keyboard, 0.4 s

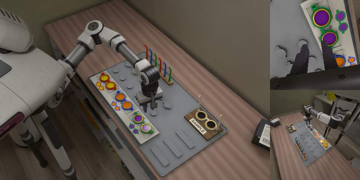R 53 1002 737, 0 100 0, -91 0 -41, 26. Base. Camera 1134, -1 76 65, 100 1 0

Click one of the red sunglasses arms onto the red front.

> d16 r38 w68 e15 x7
